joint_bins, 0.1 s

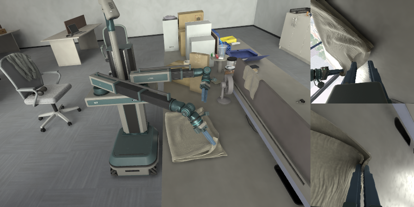R joints -53 228 224 2 -49 114, 647 644 58, 37 55 -75, 76 29 58, 5. L joints 90 69 70 49 -101 140, 223 666 85, 74 -19 -64, -41 62 -67, 23. Torso joints 499. Camera 1442 432 848, -84 -9 -53, -5 99 -10

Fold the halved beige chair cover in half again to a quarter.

129 128 128 132 127 127 0 123 129 129 128 132 122 84 128
